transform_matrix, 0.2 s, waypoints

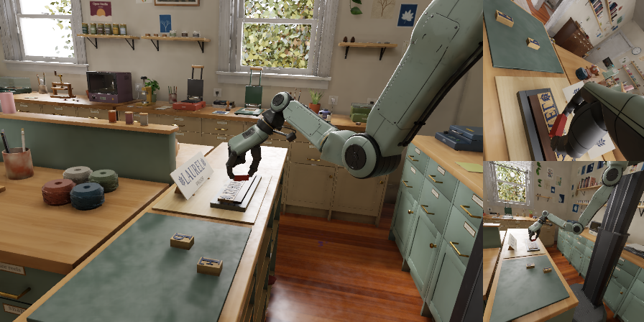R 529 -342 951, 12 -22 -97, 85 53 -1, 28, tips 20 23 149, 20 87 150, 8 54 76, -13 52 67. Base. Camera 331 595 1305, 20 -93 -31, -97 -22 4
matrix: -0.513 0.849 0.125 0.529 0.820 0.528 -0.221 -0.342 -0.253 -0.011 -0.967 0.951; gripper: 0.028; thumb: 0.020 0.023 0.149; index: 0.020 0.087 0.150; middle: 0.008 0.054 0.076; ring: -0.013 0.052 0.067
base: 0.000 0.000 0.000

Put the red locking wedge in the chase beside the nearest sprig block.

matrix: -0.381 0.921 0.078 0.536 0.887 0.388 -0.251 -0.384 -0.261 -0.027 -0.965 0.949; gripper: 0.013; thumb: 0.021 0.038 0.146; index: 0.022 0.072 0.147; middle: 0.008 0.053 0.076
